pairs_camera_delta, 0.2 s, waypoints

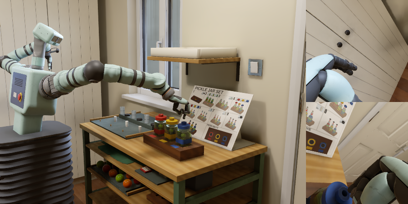R 142 70 1422, 15 97 20, 97 -11 -20, 0, tips 18 37 68, 15 40 104, 5 37 62. L -723 -236 2160, 1 98 19, 26 18 -95, 81, tips 13 10 103, 18 -89 104, 3 -90 105. Base. Camera 525, -1 -98 -19

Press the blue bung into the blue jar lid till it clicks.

R: position x=+1 y=+0 z=-1 rotation rx=-0.2 ry=+0.1 rz=-0.2 thumb thumb_x=+0 thumb_y=+0 thumb_z=+0 index index_x=+0 index_y=+0 index_z=+1 middle middle_x=+0 middle_y=+0 middle_z=+0 | L: position x=+0 y=+0 z=+0 | base forward=+0 left=+0 turn_left=+0.0
